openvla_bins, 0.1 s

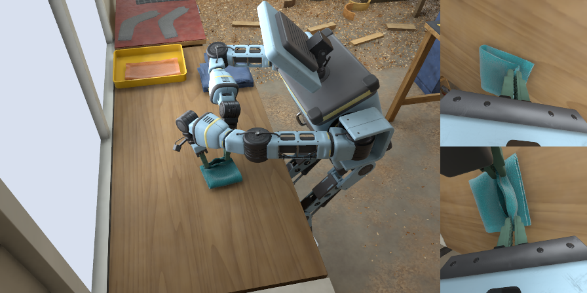R 28 43 1497, -5 92 38, -29 -37 88, 6. L -60 73 1474, 32 82 47, -29 -39 87, 4. Base. Camera 1198, 0 -66 -75

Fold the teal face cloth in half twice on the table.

129 126 120 133 127 131 11 129 125 120 133 125 128 6 128 128 128
